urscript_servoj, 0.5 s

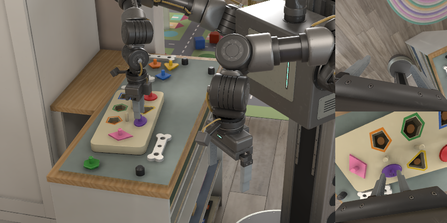R joints 117 42 -122 126 -69 9 37, 435 -295 80, 0 0 -100, -74 -67 0, 31. L joints 137 31 -133 92 -75 38 141, 541 330 259, 0 0 -100, 0 -100 0, 110. Torso joints 638. Base. Camera 1169 1142 1024, -44 -74 -51, -85 53 -4
servoj([2.0464, 0.7415, -2.1255, 2.2020, -1.1965, 0.1504, 0.6529]) # right
rq_move(184) # right
servoj([2.3951, 0.5420, -2.3136, 1.6080, -1.3074, 0.6713, 2.4628]) # left
rq_move(0) # left
set_torso([0.638])
set_base([0.000, 0.000, 0.0000])

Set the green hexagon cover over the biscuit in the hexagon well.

servoj([2.0152, 0.5221, -2.1168, 1.7859, -1.1861, 0.3045, 0.4699]) # right
servoj([2.3984, 0.5427, -2.3124, 1.6113, -1.3088, 0.6718, 2.4647]) # left
set_base([0.000, 0.000, 0.0001])
